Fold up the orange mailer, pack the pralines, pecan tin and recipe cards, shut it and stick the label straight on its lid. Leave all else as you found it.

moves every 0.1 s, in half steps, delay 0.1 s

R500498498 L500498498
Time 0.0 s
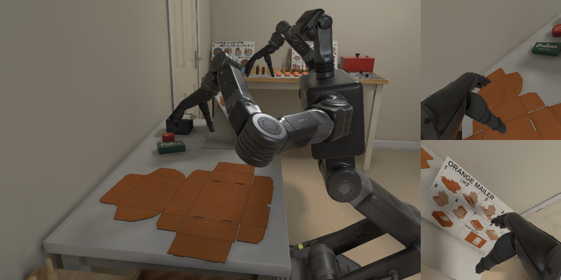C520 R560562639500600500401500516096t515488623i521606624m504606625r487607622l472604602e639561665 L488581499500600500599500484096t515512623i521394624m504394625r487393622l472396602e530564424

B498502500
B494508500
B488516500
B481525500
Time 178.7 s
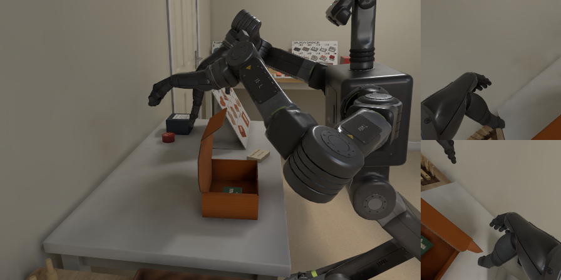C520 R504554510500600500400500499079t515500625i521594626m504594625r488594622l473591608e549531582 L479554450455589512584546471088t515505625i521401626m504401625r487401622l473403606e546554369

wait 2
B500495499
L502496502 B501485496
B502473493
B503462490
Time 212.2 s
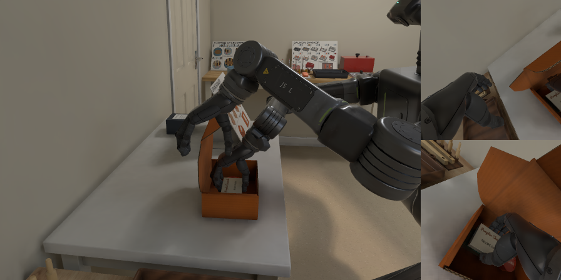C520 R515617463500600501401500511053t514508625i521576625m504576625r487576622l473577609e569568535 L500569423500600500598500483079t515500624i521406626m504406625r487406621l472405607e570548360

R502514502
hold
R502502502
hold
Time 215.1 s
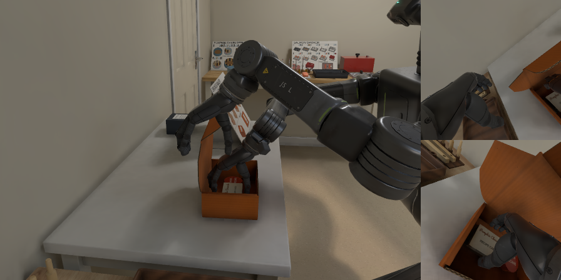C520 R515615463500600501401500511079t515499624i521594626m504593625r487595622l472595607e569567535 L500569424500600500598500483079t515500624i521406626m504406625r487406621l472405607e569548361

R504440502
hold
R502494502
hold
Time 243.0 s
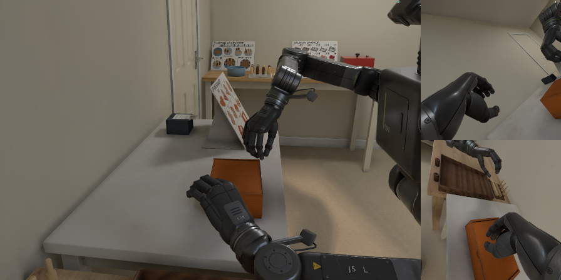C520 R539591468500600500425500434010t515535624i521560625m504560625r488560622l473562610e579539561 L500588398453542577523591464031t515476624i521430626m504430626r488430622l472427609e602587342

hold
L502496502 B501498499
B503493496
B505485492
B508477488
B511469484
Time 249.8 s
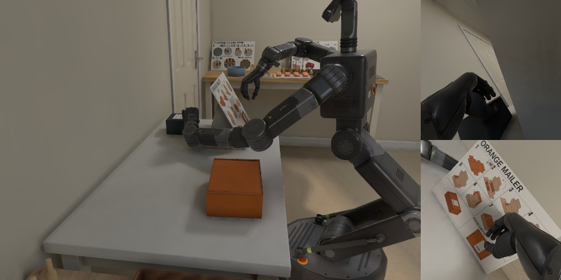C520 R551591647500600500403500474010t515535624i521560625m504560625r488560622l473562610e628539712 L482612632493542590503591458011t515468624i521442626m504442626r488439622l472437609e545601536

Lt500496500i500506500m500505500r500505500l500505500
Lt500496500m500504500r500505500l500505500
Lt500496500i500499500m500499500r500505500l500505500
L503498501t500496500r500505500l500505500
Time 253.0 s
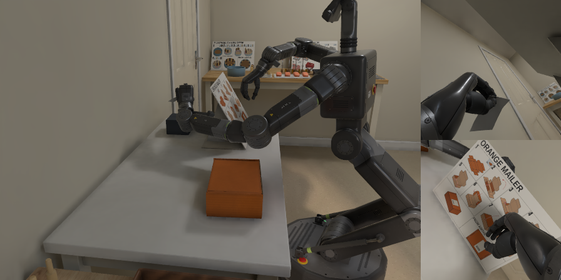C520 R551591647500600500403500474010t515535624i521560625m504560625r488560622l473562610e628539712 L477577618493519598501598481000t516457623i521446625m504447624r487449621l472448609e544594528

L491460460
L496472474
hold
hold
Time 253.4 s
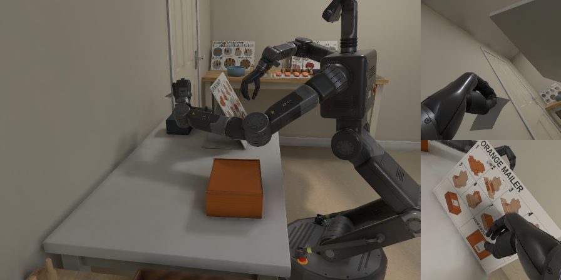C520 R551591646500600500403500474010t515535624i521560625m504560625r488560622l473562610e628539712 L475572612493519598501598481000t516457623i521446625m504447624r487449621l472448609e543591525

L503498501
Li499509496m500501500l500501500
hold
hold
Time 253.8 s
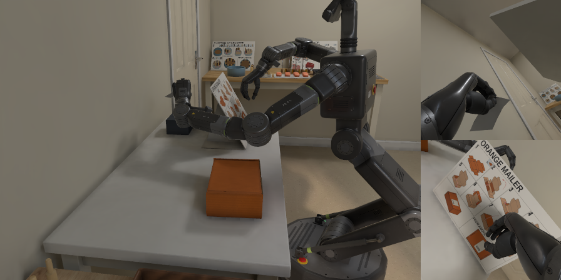C520 R551591647500600500403500474010t515535624i521560625m504560625r488560622l473562610e628539712 L475572612493519598501598482000t515457623i521446625m504447625r487449621l472448609e543591525

hold
L503498501
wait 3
B499502502
B497509508
B494518516
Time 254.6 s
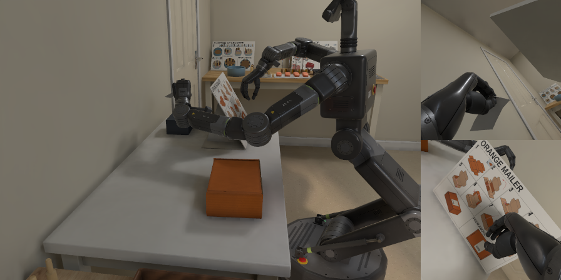C520 R551591646500600500403500474010t515535624i521560625m504560625r488560622l473562610e627539711 L475572611492519598501598481000t515457623i521446625m504447625r487449621l472449609e543591523

B490528525
B486537533
B482545540
B480551546
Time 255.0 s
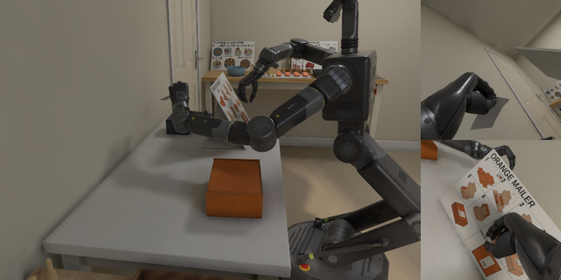C520 R545591626500600500406500467010t515535624i521560625m504560625r488560622l473562610e613539693 L471572585485519597503598481000t515457623i521446625m504447625r487449621l472449609e547591498

B477556551
B475560555
B474562556
B475563557
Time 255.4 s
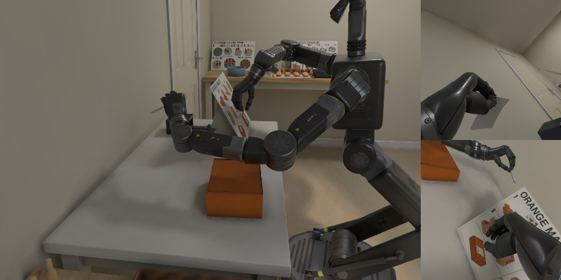C520 R537591585500600500412500453010t515535624i521560625m504560625r488560622l473562610e594539661 L470572534471519594506598482000t515457623i521446625m504447625r487449621l472449609e559591458

B475561556
B476559554
B478554549
B480550545
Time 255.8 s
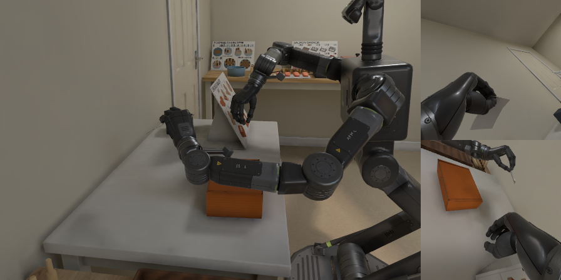C520 R535591540500600500420500440010t515535624i521560625m504560625r488560622l473562610e580539626 L478572479456518588508598483000t515457623i521446625m504447625r487449621l472449609e576591420

B483543539
B487534531
B491525523
B494516514
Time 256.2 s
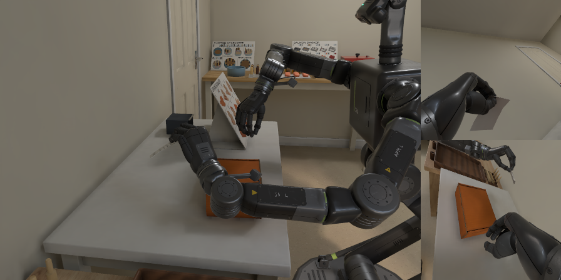C520 R538591511500600500427500432010t515535624i521560625m504560625r488560622l473562610e575539604 L487572444447518583510598484000t515457623i521446625m504447625r487449621l472449609e589591398

hold
hold
hold
hold
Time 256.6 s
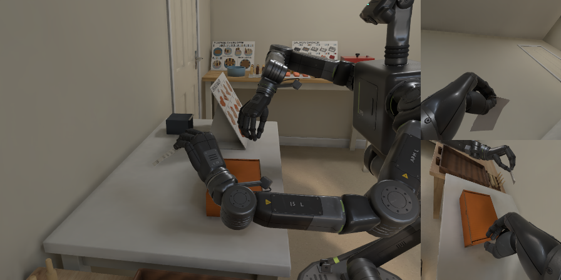C520 R539591507500600500428500431010t515535624i521560625m504560625r488560622l473562610e574539602 L489572440446519582510598484000t515457623i521446625m504447625r487449621l472449609e591591396

hold
hold
hold
hold
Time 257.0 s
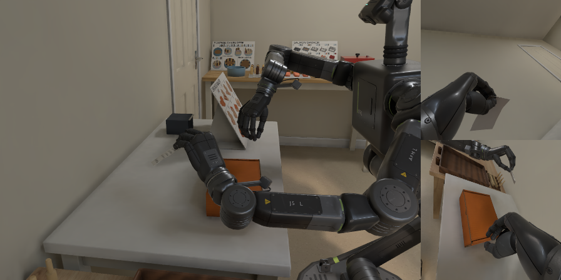C520 R539591506500600500428500431010t515535624i521560625m504560625r488560622l473562610e574539601 L489572439446518582510598485000t515457623i521446625m504447625r487449621l472449609e591591396

R500498504 L506498508500502500500
R491498509 L530504528504510496500t500490496i499510496r501501500
R479498515 L555514553506518492500
R469498522 L571518572507522488500
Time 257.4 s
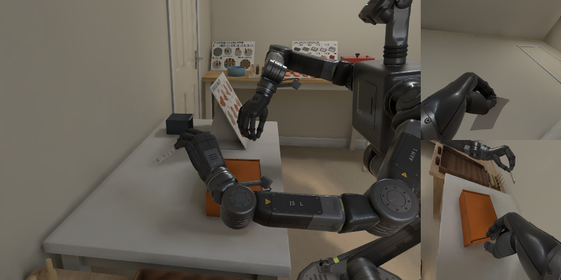C520 R538591507500600500428500431010t515535624i521560625m504560625r488560622l473562610e574539602 L492573442450518584511598485000t515457623i520446625m504447625r488449621l472449609e594593395

R469498522 L575518576507524488500
R467498522 L575520576507526488500
R469498522 L573522574507526488500
R467498522 L568524570507524488500
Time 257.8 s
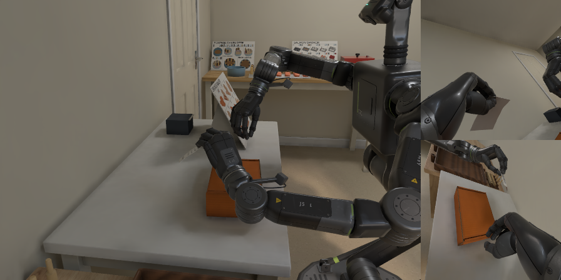C520 R531591511500600500428500431010t515535624i521560625m504560625r488560622l473562610e575541603 L507577457465518592517598488000t515457623i520446625m504447625r488449622l472449609e600597393

R469498522 L566526566507522490500
R469498522 L560528560507520490500
R469498522 L555530555506518492500
R467500522 L551532553506518492500
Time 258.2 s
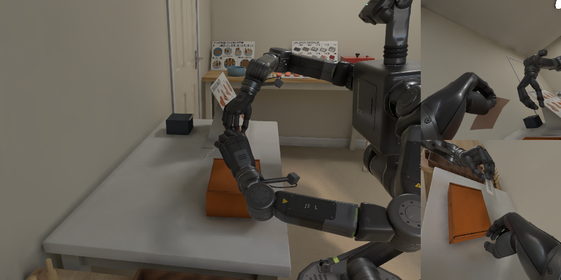C520 R525591515500600500428500431010t515535624i521560625m504560625r488560622l473562610e575542604 L519583469479515597523597490000t515457623i520446625m504447625r488449622l472449609e604600393

R471498520e500500500 L547532549506516492500
R481498515 L532520532
L517506515502506498500
L504498502
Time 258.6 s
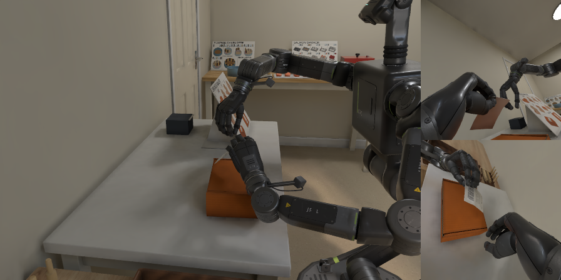C520 R520591518500600500428500431010t515535624i521560625m504560625r488560622l473562610e575542605 L527588476488513598527596490000t515457623i520446625m504447625r488449622l472449609e606603395

hold
hold
R491500479500490500500t500493500i500506500m500506500r500506500l500506500 L496502502503492490500
R477502455500478500500t500492500i500508500m500508500r500508500l500507500 L492506500509484479500
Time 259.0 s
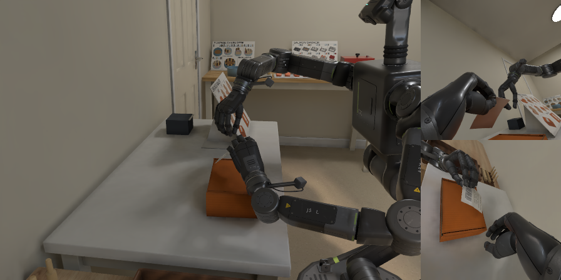C520 R520591518500600500428500430010t515534624i521560625m504560625r488560622l473562610e575543604 L527588476489513599527596490000t515457623i520446625m504447625r488449622l472449609e606604395

R468502438498472500500 L490512499511482475500
R466502436498472500500r500503500 L492510498509486477500
R468502438500472502500 L494510502507492482500
R472506440500472502500 L496510502503496484500
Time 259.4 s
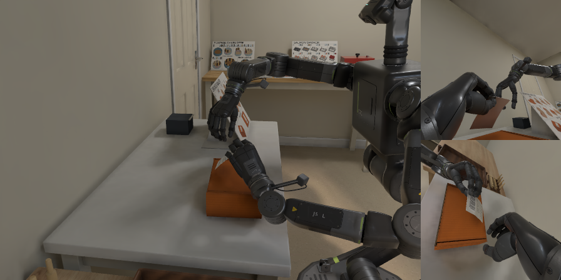C520 R513592507500600500442500419025t515527624i521567625m504567625r488568622l473569610e568547591 L524590476481510598542591499000t515457623i520446625m504447625r488449622l472449609e610606395

R477508445500474502500 L498510502501498486500
R483514449498476500500e482518435 L504510502499498486500
R491516454500478500500 L510508501499498486500
R498520460500482500500 L512508501499498486500
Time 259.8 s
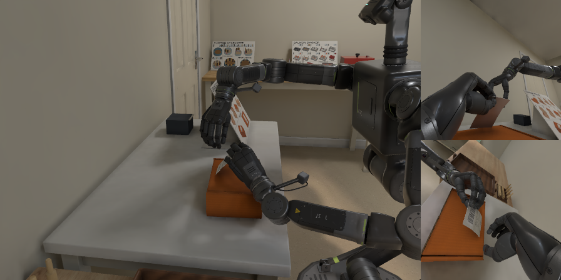C520 R509595496500600500457500410026t515527624i521567625m504567625r488568622l473569610e565550579 L524593476480511597551586501000t515457623i520446625m504447625r488449622l472449609e612606394

R502520464500484502500 L512506501499500486500
R502522468498486502500 L512508501499500486500
R504524468498486500500 L512508501499500484500
R504522470500486500500 L510508501499500484500
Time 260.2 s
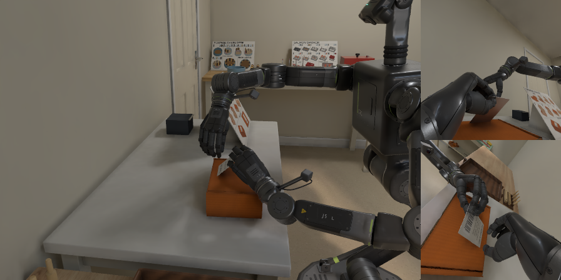C520 R508599489500600500467500406026t515527624i521567625m504567625r488568622l473569610e564554571 L526595476481513597559581501000t515457623i520446625m504447625r488449622l472449609e615604391

R505514480500490500500 L506504502499500488500t501491497
R504504492 L504500502
hold
hold
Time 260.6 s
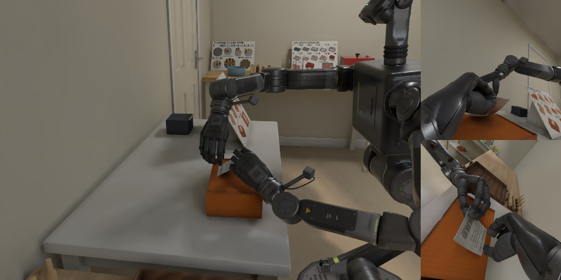C520 R509602485500600500472500404026t515527624i521567625m504567625r488568622l473569610e563556568 L527596476482514597564577501000t515458624i520446625m504447625r488449622l472449609e615603390

hold
hold
R504514500
R506530498
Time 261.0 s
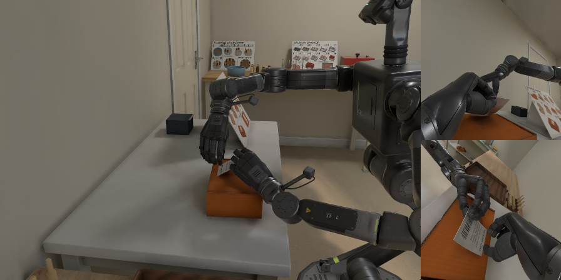C520 R509602485500600500472500404026t515527624i521567625m504567625r488568622l473569610e563556568 L527596476482514597564577501000t515458624i520446625m504447625r488449622l472449609e615603390

R506534500
R504524500
R502516502
R502516502
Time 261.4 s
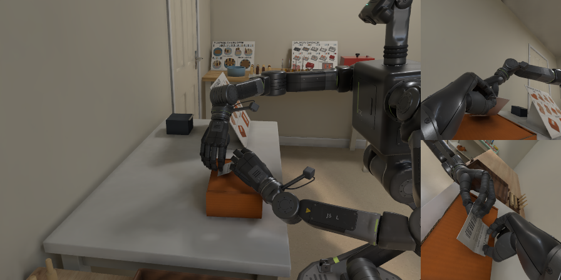C520 R509608484500600500472500404026t515527624i521567625m504567625r488568622l473569610e563560568 L527596476482514597564577501000t515458624i520446625m504447625r488449622l472449609e615603390

R502518504 Lt502490496
R502524504
Rt500499501
Rt500502500i500499500m500499500 Lt504489496i501508497m500502499r499501500
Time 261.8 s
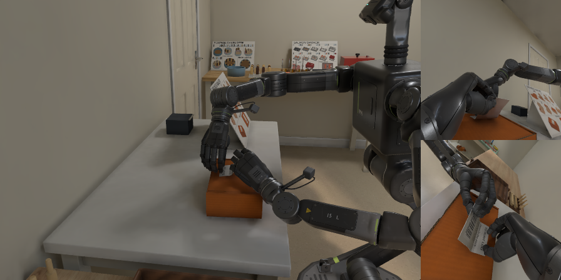C520 R509608484500600499472499404026t515526624i521567625m504567625r488568622l473569610e564560568 L527597476482515597564576500000t513459624i520447624m504447625r488449621l472449609e615603390

Rt501507499i500497499m500498499
Rt501511498i500495499m500497499
hold
Rt501510498 L500498502500500500500
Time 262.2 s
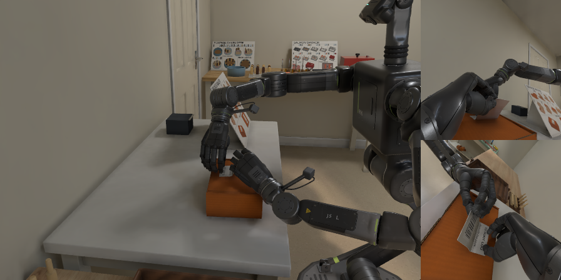C520 R509608485500600500472500404022t515528624i521566624m504565624r488568622l473569610e563560568 L527597476482515597564576500000t514459624i521447625m504448624r487449622l472449609e615603390

hold
hold
R504518502
hold
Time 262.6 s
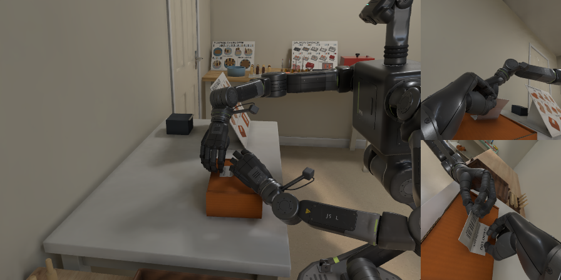C520 R509609484500600499472499404015t515534622i521563624m504565624r488568622l473569610e564561568 L527597476482515597565576500000t514459624i521447625m504448624r487449622l472449609e615603391

L502498502t505488496i499507497r501502499
hold
hold
hold
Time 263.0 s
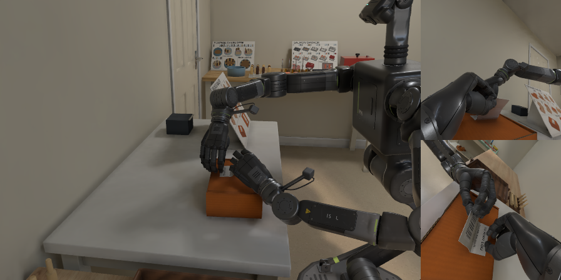C520 R509609484500600499472499404013t515535622i521562624m504564624r488568622l473569610e564561568 L527597476482515597565576500000t515459624i521447625m504448624r488450621l472449609e615604391

hold
Rt500499501i500501501m500501501 Lt503493498i500504499r500501500
Rt500497501i500502501 L504490500t500499500i500501500m500501500r499500500
Rt500495502m500502501 L504488500500500502500t500501500i500499500m500499500r500499500l500499500
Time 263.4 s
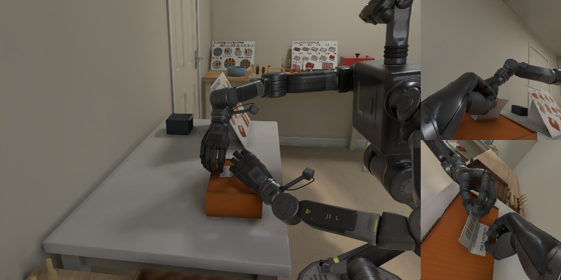C520 R509609484500600499472499404012t515536622i521562624m504564624r488568622l473569610e564561568 L527597476482515597565576501000t514460624i521447625m504448624r488450622l472449609e615603391

Rt500494502i500503502 Lt500501500i500498500m500498500r500498500l500498500
L502494500t502501499m500497500r501497500l500497500
Rt500493502i500504501 L502496500t503500499i500497500m500496500r500496500l500497500
Ri500505501m500502501 Lt504505499i500492500m500491500r500489500l500492500
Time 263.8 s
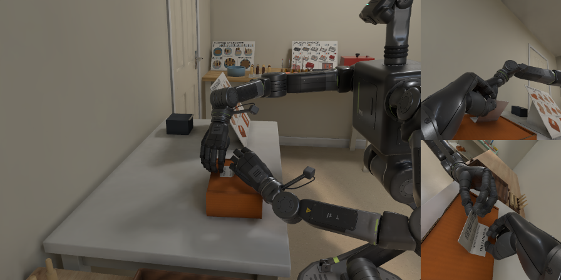C520 R509609484500600499472499404013t515535622i521561624m504565625r488568622l473569610e564561568 L527596476482515597564577501005t512465624i521445625m504445624r488447621l472446609e615603390

Rt500493502 Lt504507499i500492500m500491501r500488500l500489500
Lt505507499i500493500m500493501
Rt500492502 Lt504505500m500496501r500495500l500493500
Lt504502500
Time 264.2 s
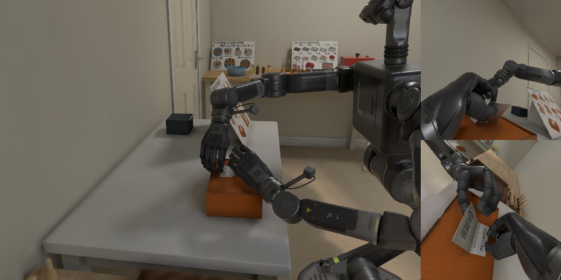C520 R509609484500600499472499404013t515535622i521562624m504565624r488568622l473569610e564561568 L527596476482514597564577501022t514474624i521436625m504436625r488436621l472435609e615603390

hold
L502498502t503499500
Lt503498500
Rm500502501 L506498502t503497500
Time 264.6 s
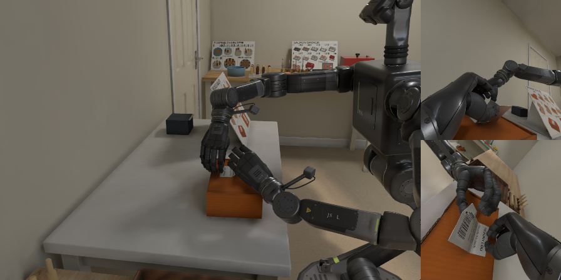C520 R509609484500600499472499404013t515535622i521562624m504565624r488568622l473569610e564561568 L527596476482515597564577501024t515475624i521436625m504435625r488435621l472433609e615603390

L516498499t502497500
L524500497498502502500t502496500
L530498494498502504500
Ri500505501 L530496494t505495500
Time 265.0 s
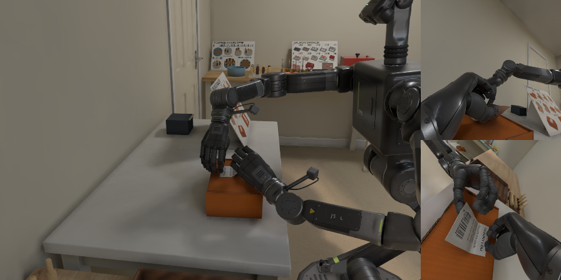C520 R509609484500600499472499404013t515535622i521562624m504565625r488568622l473569610e564561568 L530597475482515597563578499023t512474624i521436625m504435625r488435621l472433609e618603389

L532498494500502504500t506495500
L537494488500504506500t508495500i500499501
L549490475497506510500
L558486466493506512500
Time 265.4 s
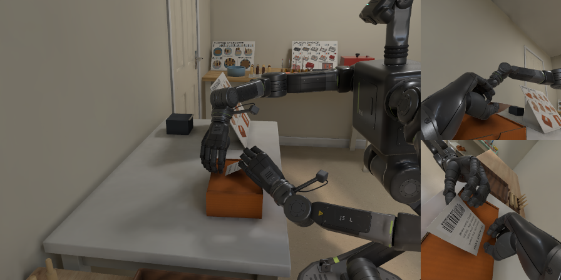C520 R509609484500600499472499404019t516532623i521565625m504566624r488568622l473569610e564561568 L537596472483515597560580498019t518469624i521435626m504435625r488435621l472433609e623600386

L564482460491508517500t500501500
L556482465493508514500t499501500
L533488478t498501500
Lt498501500
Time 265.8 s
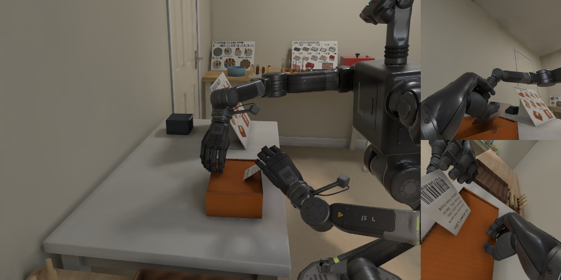C520 R509609484500600499472499404019t515532623i521565625m504566624r488568622l473569610e564561568 L548593465485518597552585492019t518469624i521435626m504435625r488435621l472433609e630591380

L500498502500502500500t497501500
L500500502t498502500
Lt498502500
hold
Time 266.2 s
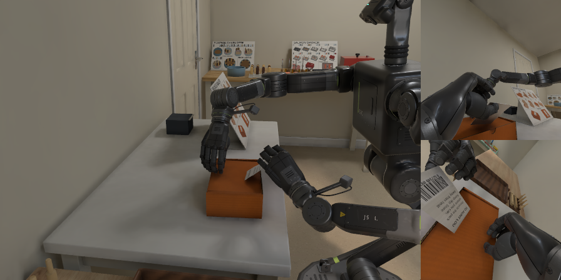C520 R509609484500600499472499404019t515532623i521565625m504566624r488568622l473569610e564561568 L548593465486518597552585491021t515471624i521435626m504435625r488435621l472433609e630591379

hold
R502506506 L490494507t499500500
R502496506 L481488511502498500500
R502486506 L473486516502496500500
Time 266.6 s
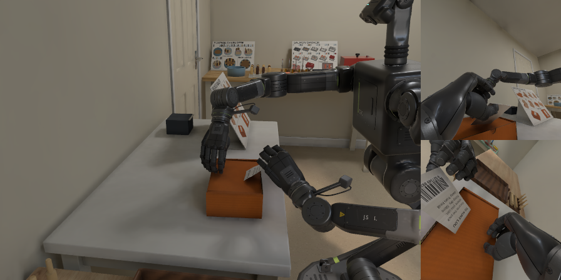C520 R509609484500600500472500404022t515529624i521566625m504567625r488568622l473569610e564560568 L546592466486518597552585492022t514472624i521435626m504435625r488435621l472433609e629592380

R502476506 L471488518502494500500
R500468504t500498500 L465492520502494500500
R500468504 L461496522504492500500t500499500
R500478502 L471498518
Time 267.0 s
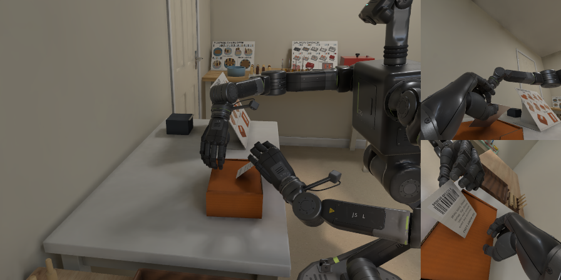C520 R509604485500600500472500404025t515527624i521566625m504567625r488568622l473569610e563558568 L539591469482516597553585496021t514472624i521435626m504435625r488435621l472433609e624597384

Ri500501501 L487500509t501499500
hold
hold
L502498502
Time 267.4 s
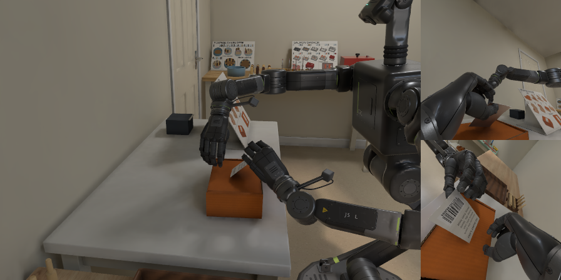C520 R509603485500600500472500404026t515526624i521568626m504567625r488568622l473569610e563558568 L537591470481515597553585497021t515471624i521435626m504435625r488435621l472433609e623598385

R502498502
hold
R500490502 L491498509502498500500
R500480502 L475496518504496500500
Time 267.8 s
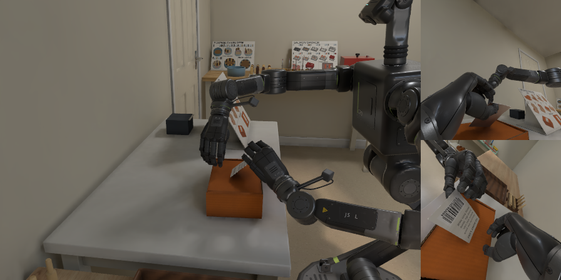C520 R509603485500600500472500404026t515526624i521568626m504567625r488568622l473569610e563558568 L537591470481515597553585497021t515471624i521435626m504435625r488435621l472433609e623599385

R498472502 L461498524504494500500
R496472502 L456498527504492500500
R498478502 L467500520t500501500
R500486502 L483498511
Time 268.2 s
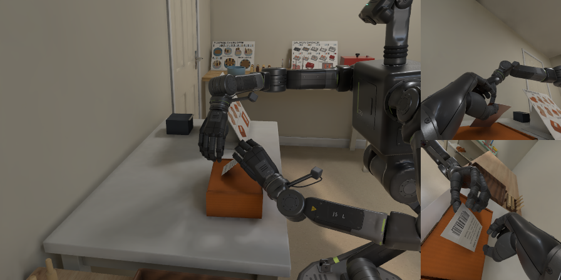C520 R508598485500600500472500404026t515526624i521568626m504567625r488568622l473569610e563555567 L529591475477512597553585502021t515471624i521435626m504435625r488435621l472433609e617604391

L498498502500498500500
hold
hold
hold
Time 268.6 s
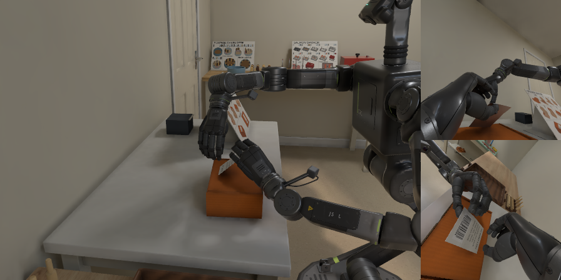C520 R508598485500600500472500404026t515526624i521568626m504567625r488568622l473569610e563555567 L528591475476512596553585502022t515472624i521435626m504435625r488435621l472433609e617605391

R504502500 L502504500500504494500t501499499
R508506498 L502510496499508488500
R512508497 L502516494497510484500
R512508497 L502516496497510484500
